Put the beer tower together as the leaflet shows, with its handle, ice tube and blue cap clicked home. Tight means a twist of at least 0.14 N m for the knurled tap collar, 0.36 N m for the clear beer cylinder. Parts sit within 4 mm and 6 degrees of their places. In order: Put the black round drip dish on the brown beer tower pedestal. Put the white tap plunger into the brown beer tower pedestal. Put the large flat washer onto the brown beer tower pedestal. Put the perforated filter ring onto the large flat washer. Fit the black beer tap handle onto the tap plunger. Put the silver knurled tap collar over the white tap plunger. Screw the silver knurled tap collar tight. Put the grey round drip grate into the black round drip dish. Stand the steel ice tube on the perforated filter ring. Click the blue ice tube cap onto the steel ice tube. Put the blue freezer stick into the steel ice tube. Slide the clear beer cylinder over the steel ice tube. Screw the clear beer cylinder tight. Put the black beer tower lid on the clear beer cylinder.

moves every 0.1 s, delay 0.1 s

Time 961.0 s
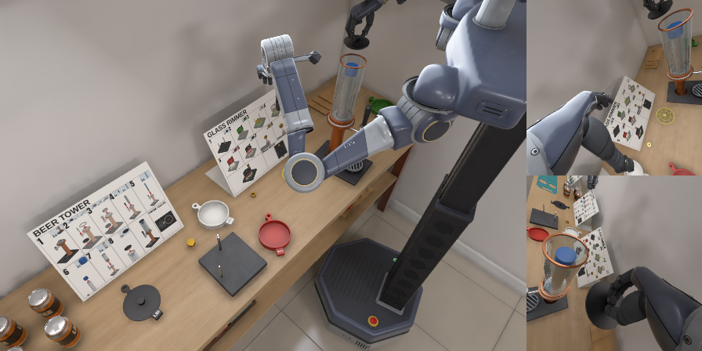C549 R588664568500600501401501483014t515532624i524562625m506560626r490543556l478542551e687633564 L510663477500600500509500400096t515516620i521390622m504390623r487390620l472391599e525654389

R492471466499469500500e470490518 L501500498
R491479461499470500500e467493517
R490486456499470500500e463497517
R490496456500472500500e463500514
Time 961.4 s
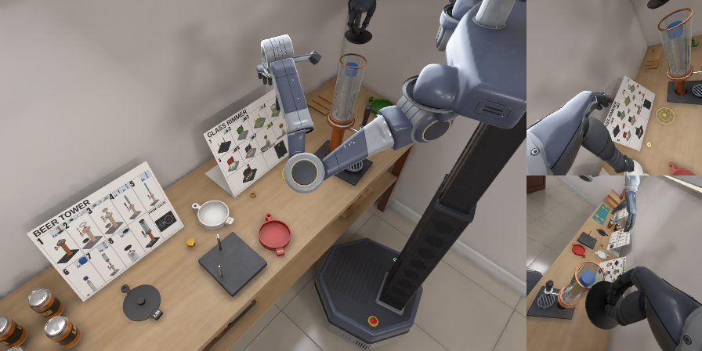C549 R584651553500600501420501440014t515532624i524562625m506560626r490543556l478542551e674628571 L510663477500600500509500400096t515516620i521390622m504390623r487390620l472391599e525654388

R491507459500476500500e467503510
R493513468499482500500e476507507
R496514480499489500500
R499510490500495500500
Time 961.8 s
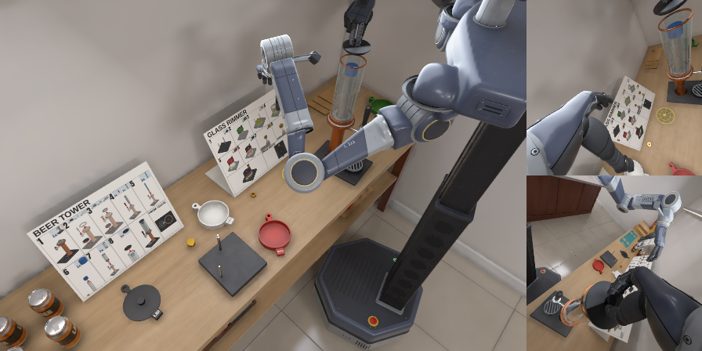C549 R580653536500600501447501415014t515532624i524562625m506560626r490543556l478542551e661629575 L510663477500600500509500400096t515516620i521390622m504390623r487390620l472391599e525654388

hold
hold
R502499499499500501500
R501499499
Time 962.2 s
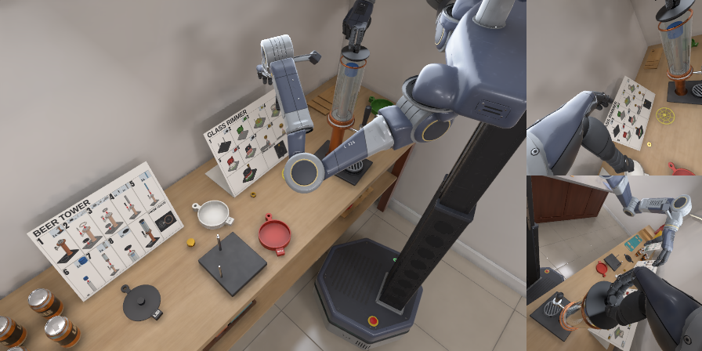C549 R579656534500600501451501413014t515532624i524562625m506560626r490543556l478542551e659631576 L510663477500600500509500400096t515516620i521390622m504390623r487390620l472391599e525654388

R500499499500500500500
hold
hold
hold
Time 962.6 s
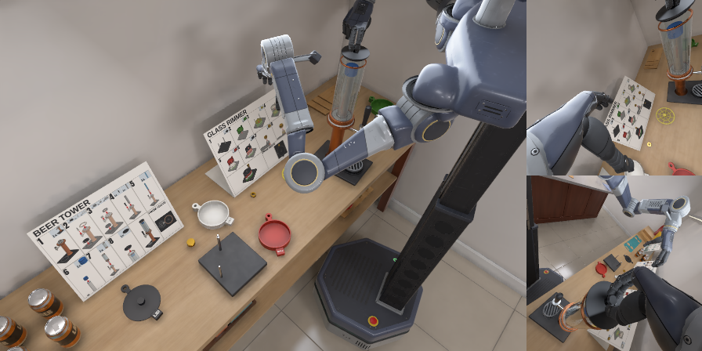C549 R579656534500600500451500413014t515532624i524562625m506560626r490543556l478542551e659631576 L510663477500600500509500400096t515516620i521390622m504390623r487390620l472391599e525654388

R502507500501500501500
R502513501501500502500
R501513501
R501510500501500501500
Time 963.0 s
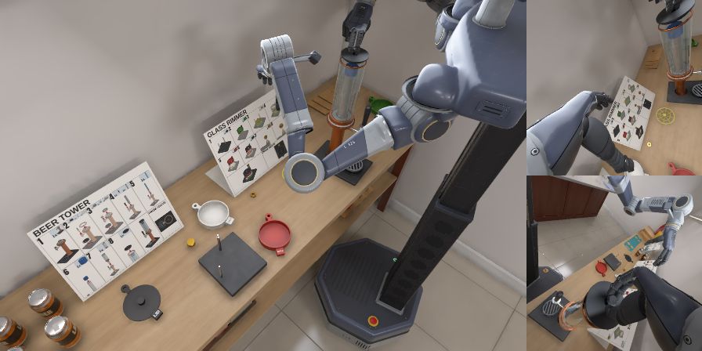C549 R579659534499600501451500413014t515532624i524562625m506560626r490543556l478542551e660634575 L510663477500600500509500400096t515516620i521390622m504390623r487390620l472391599e525654388

R501508499
R501507499
R501504499
hold
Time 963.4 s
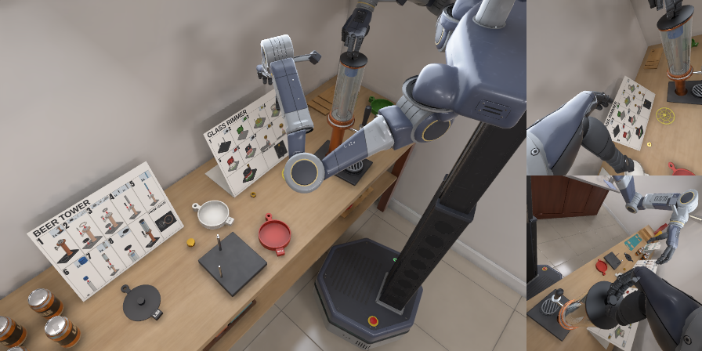C549 R579663535498600502451500413014t515532624i524562625m506560626r490543556l478542551e661637575 L510663477500600500509500400096t515516620i521390622m504390623r487390620l472391599e525654388

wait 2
Rt500513496i499495498m500492496
Rt500504499i500498500m500497499
Rt500499500i500501500m500501500
Rt500498500i500502500m500502500
Rt500497500i500504500m500503500
Rt500496500i500505500m500504500
Rt500493500i500507500m500509500r500498503l500498504
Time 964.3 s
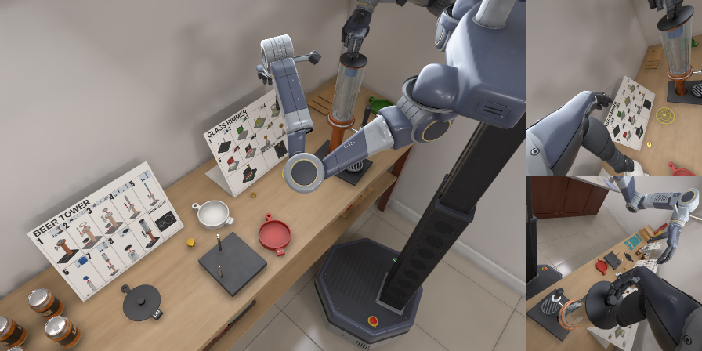C549 R579663534498600502451500413019t515529625i524564625m506562626r490543556l478542551e661637575 L510663477500600500509500400096t515516620i521390622m504390623r487390620l472391599e525654388

Rt500495500m500507500l500499503
Rr500498507l501498506
Rr500499504l501500503
Rl500500503
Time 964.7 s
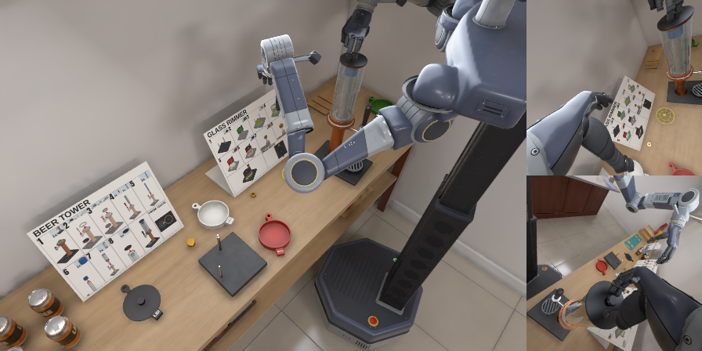C549 R579663534498600502451500413032t515523625i524570625m506570626r490541560l478540554e661637575 L510663477500600500509500400096t515516620i521390622m504390623r487390620l472391599e525654388

Rr500500502l500500502
Rr500500502
Rr500500502
Rr500500502l501500501
Rr500500502
hold
Rl500499501
R501500498
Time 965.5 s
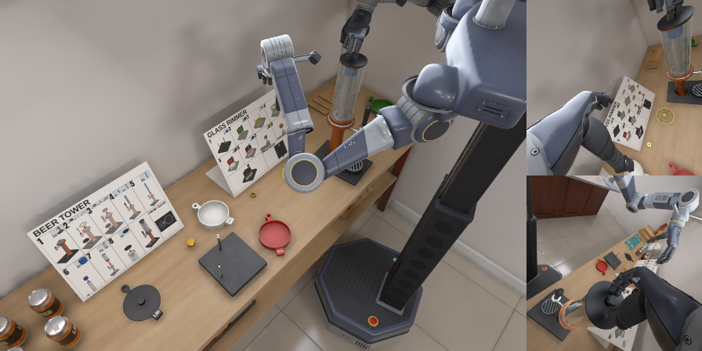C549 R579664534498600502451500413033t515523625i524571625m506570626r490540566l479539560e661637575 L510663477500600500509500400096t515516620i521390622m504390623r487390620l472391599e525654388

hold
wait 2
R501490499e497490501
R502480499t500497500i500503500m500504500
R501476496t500488500i500512500m500512500
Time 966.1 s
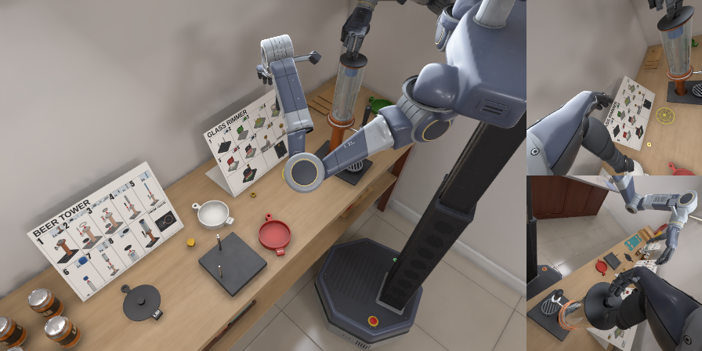C549 R579661534498600502451500413033t515523625i524571625m506570626r490540566l479539560e661635575 L510663477500600500509500400096t515516620i521390622m504390623r487390620l472391599e525654388

R499476489t500482500i500518500m500518500
R496482475e485485504
R493490461e478483503
R492493453e474482503
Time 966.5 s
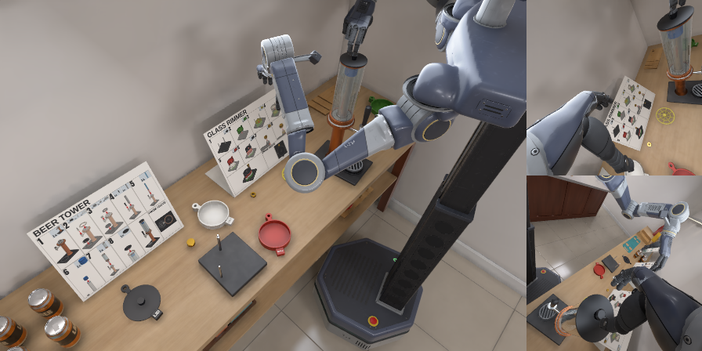C549 R578652527498600502451500413067t515506625i524588625m507588626r490540566l479539560e657629576 L510663477500600500509500400096t515516620i521390622m504390623r487390620l472391599e525654388

R491493451e470481502
R492493455e469481500
R494494461
R496496472e474495498
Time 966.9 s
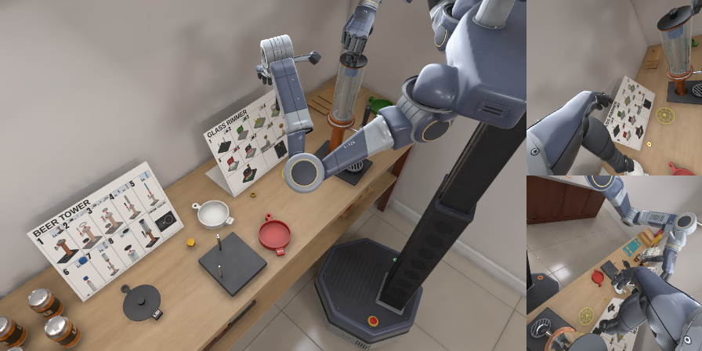C549 R574649507498600502451501413070t515504625i524589625m507589626r490541566l479539560e644620577 L510663477500600500509500400096t515516620i521390622m504390623r487390620l472391599e525654388

R498497482e479505499
R500498491e487508500
hold
hold
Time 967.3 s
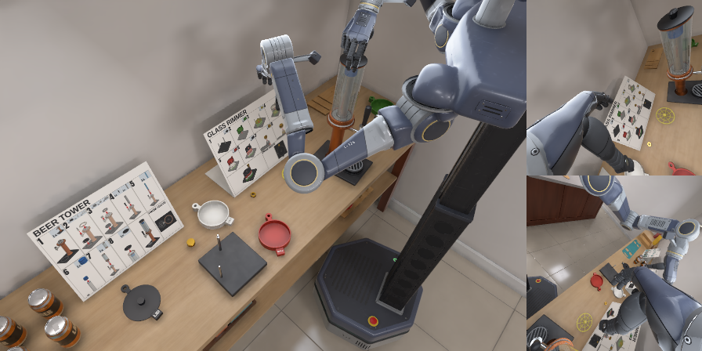C549 R572648500498600502451501413070t515504625i524589625m507589626r490541566l479539560e635619576 L510663477500600500509500400096t515516620i521390622m504390623r487390620l472391599e525654388

hold
hold
hold
hold
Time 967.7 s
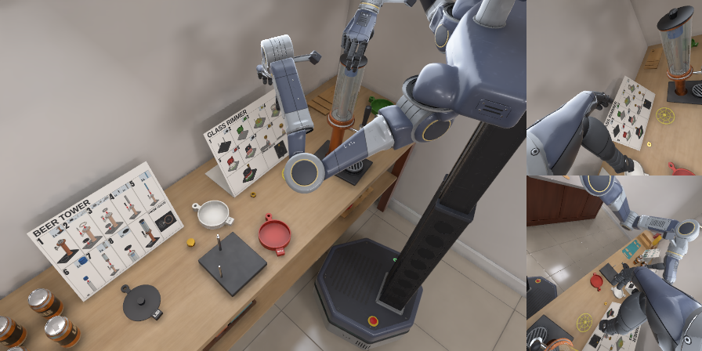C549 R573648500498600502451500413070t515504625i524589625m507589626r490541566l479539560e635620576 L510663477500600500509500400096t515516620i521390622m504390623r487390620l472391599e525654388

hold
hold
hold
hold
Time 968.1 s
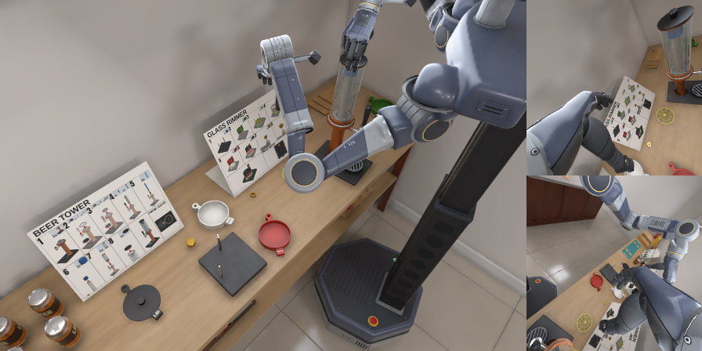C549 R573648500498600501451500413070t515504625i524589625m507589626r490541566l479539560e635620576 L510663477500600500509500400096t515516620i521390622m504390623r487390620l472391599e525654388

hold
hold
hold
hold
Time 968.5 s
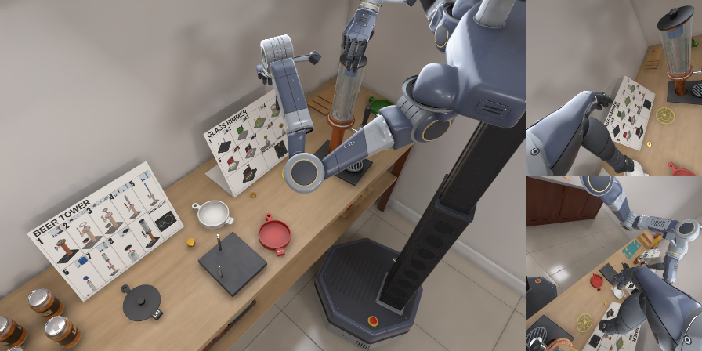C549 R573648500498600501451500413070t515504625i524589625m507589626r490541566l479539560e635620576 L510663477500600500509500400096t515516620i521390622m504390623r487390620l472391599e525654388

done
